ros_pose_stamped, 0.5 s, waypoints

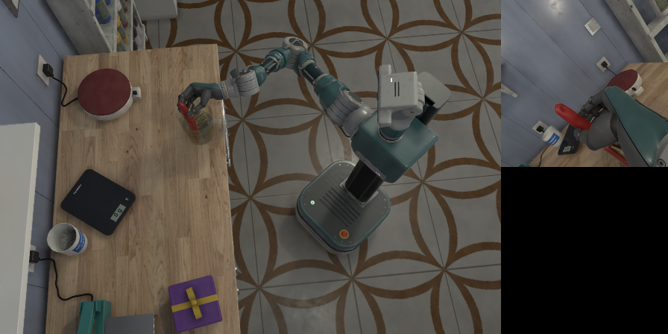R 474 -502 1142, 97 19 -14, 19 -98 4, 17, tips 15 29 125, 21 61 125, 4 61 125, -12 61 122, -27 59 109. Camera 760 137 2388, -23 -26 -94, -74 67 -1
pose: {position: {x: 0.4742, y: -0.5025, z: 1.1424}, orientation: {x: -0.749, y: -0.087, z: -0.655, w: 0.049}}
gripper: {position: 0.0169}
thumb: {thumb_x: 0.0152, thumb_y: 0.0288, thumb_z: 0.1245}
index: {index_x: 0.0213, index_y: 0.0606, index_z: 0.1252}
middle: {middle_x: 0.0039, middle_y: 0.0609, middle_z: 0.1248}
ring: {ring_x: -0.0122, ring_y: 0.0610, ring_z: 0.1219}
little: {little_x: -0.0273, little_y: 0.0588, little_z: 0.1091}

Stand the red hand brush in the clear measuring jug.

pose: {position: {x: 0.4739, y: -0.5029, z: 1.1384}, orientation: {x: -0.746, y: -0.086, z: -0.658, w: 0.050}}
gripper: {position: 0.0024}
thumb: {thumb_x: 0.0169, thumb_y: 0.0460, thumb_z: 0.1196}
index: {index_x: 0.0205, index_y: 0.0506, index_z: 0.1219}
middle: {middle_x: 0.0045, middle_y: 0.0554, middle_z: 0.1232}
ring: {ring_x: -0.0119, ring_y: 0.0591, ring_z: 0.1209}
little: {little_x: -0.0272, little_y: 0.0587, little_z: 0.1091}
